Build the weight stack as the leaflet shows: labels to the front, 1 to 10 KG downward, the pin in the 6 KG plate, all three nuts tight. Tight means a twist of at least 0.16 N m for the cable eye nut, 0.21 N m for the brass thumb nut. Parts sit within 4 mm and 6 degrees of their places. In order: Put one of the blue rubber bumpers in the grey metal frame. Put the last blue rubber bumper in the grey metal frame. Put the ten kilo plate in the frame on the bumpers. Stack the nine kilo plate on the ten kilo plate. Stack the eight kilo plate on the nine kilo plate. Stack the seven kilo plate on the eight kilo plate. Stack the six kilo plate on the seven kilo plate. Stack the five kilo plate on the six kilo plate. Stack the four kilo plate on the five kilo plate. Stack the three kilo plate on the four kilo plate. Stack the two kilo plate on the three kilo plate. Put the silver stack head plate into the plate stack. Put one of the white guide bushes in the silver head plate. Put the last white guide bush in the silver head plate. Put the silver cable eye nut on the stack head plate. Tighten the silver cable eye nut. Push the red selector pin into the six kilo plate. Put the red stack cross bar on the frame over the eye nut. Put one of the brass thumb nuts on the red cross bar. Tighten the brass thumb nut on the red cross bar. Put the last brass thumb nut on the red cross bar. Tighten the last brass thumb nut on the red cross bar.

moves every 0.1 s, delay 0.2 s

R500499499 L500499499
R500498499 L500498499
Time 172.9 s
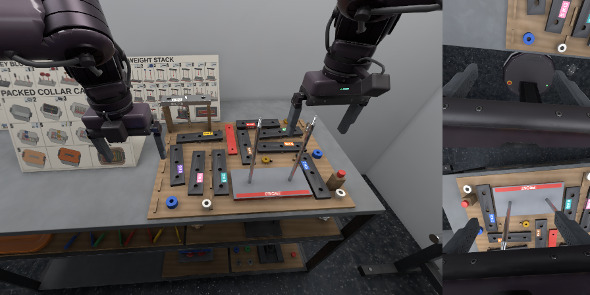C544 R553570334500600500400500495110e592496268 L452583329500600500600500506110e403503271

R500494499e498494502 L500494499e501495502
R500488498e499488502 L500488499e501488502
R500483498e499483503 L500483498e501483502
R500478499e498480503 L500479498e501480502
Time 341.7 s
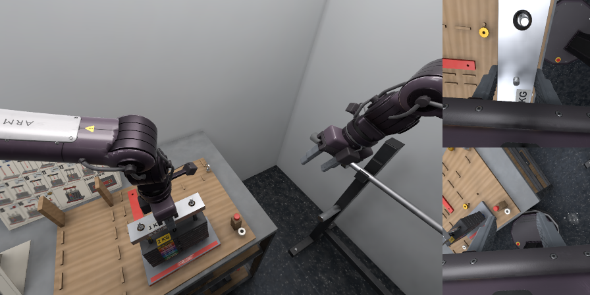C544 R565605339467592519593536490058e625544261 L464630313499600500547500412049e401529290

L499520499e504511507
L499520498e504511507
L499517498e504510506
L499514499e504509505
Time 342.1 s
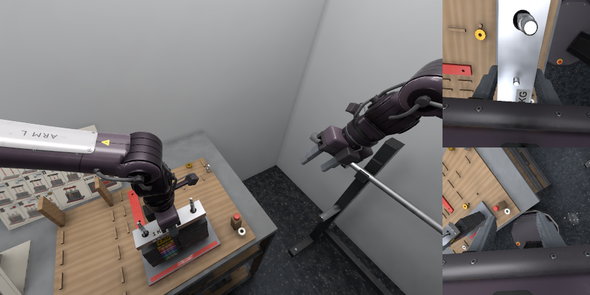C544 R565605339467592519593536490058e625544261 L464641313500600500547500412049e403534293

L499509499e503506504
L499505499e501504502
Le500504501
L499504499
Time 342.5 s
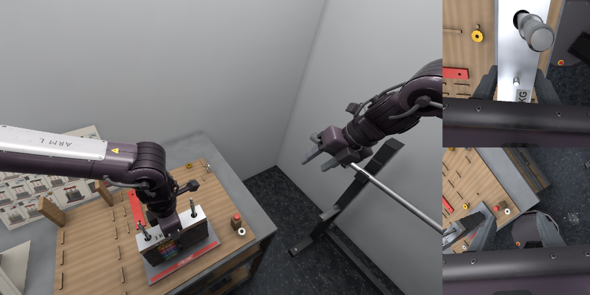C544 R565605339466592519593536490058e625544262 L464645313499600500547500412049e404536295

hold
hold
L499496499
L499488499
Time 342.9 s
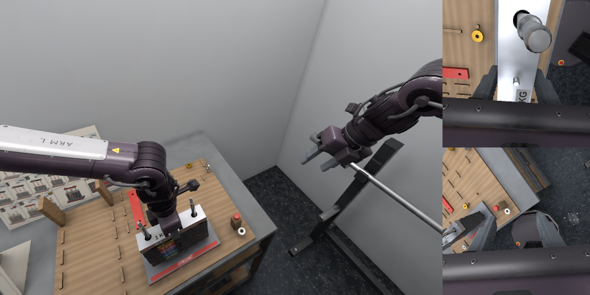C544 R565605340466592519593536490058e625544262 L464645314499600500547500412049e404536295

L499480498
L500472498e499484494
L500470498e498482493
L499475498e498488494
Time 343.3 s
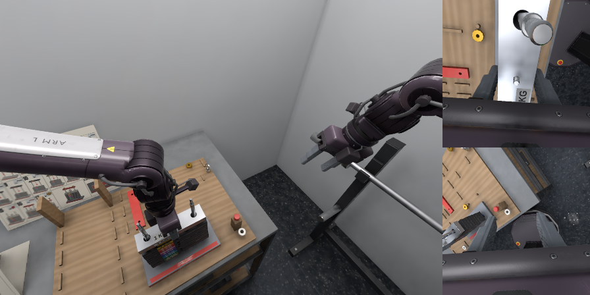C545 R565605339467592519593536490058e625544260 L464639312500600499547500412049e403533291

L499477499e498490494
L499479501e498490494
L499480500e497490494
L499478499500500499500e498492494
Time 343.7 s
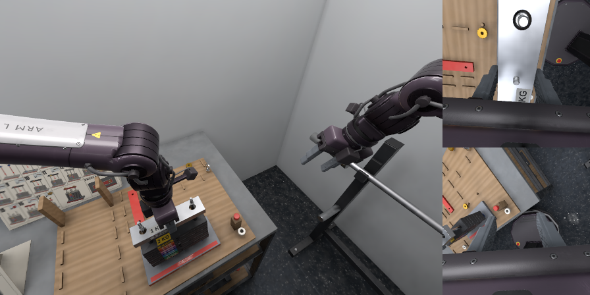C544 R565605339466592519593536490058e625544262 L464630313500600500547500412049e401528290

L500477498e498490493
L499478497
L499479498
L499479500
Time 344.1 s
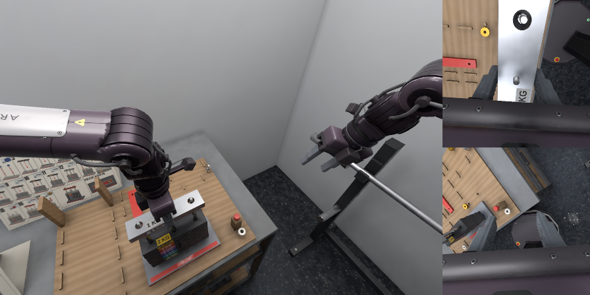C544 R565605339467592519593536490058e625544261 L464621313500600500547500412049e400524286

L499480499
L500482499
L499489499
hold
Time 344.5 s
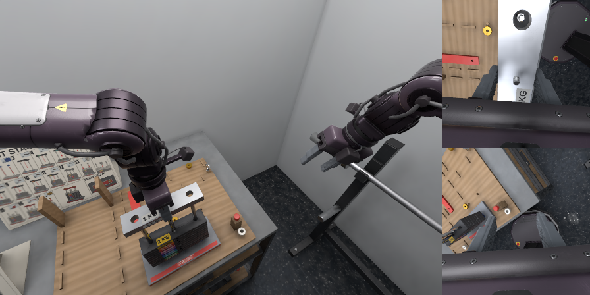C544 R565605339467592519593536490058e625544261 L464614313500600500547500412049e399522284

hold
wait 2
L500497498
L500496498500500501500
L500498498
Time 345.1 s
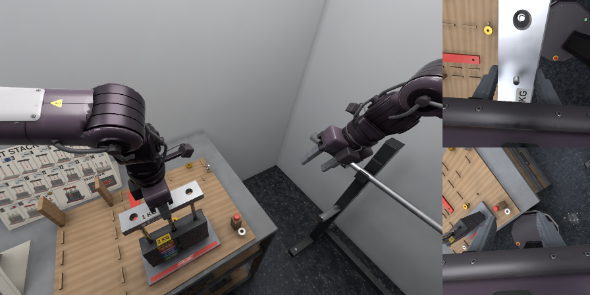C544 R565605339467592519593536490058e625544261 L464613313500600500547500412049e399521283

L500502499
L499505499
L499507498
L499512498e503504505
